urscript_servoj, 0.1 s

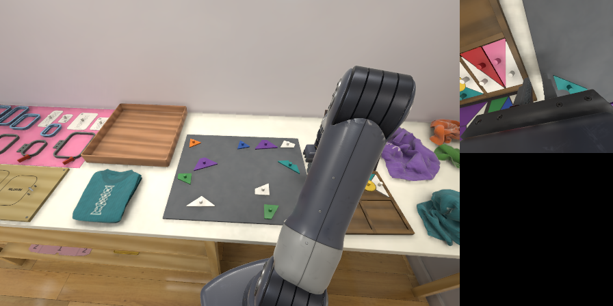R joints 42 42 85 0 53 -26, 411 -321 59, 0 -1 -100, 28 96 -1, 25. Torso joints 464. Base. Camera 18 130 690, 66 -19 -73, -28 -96 0
servoj([0.7399, 0.7396, 1.4750, -0.0058, 0.9209, -0.4475])
rq_move(198)
set_torso([0.464])
set_base([0.000, 0.000, 0.0000])

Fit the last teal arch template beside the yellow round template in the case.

servoj([0.6447, 0.7709, 1.4253, -0.0003, 0.9402, -0.3560])
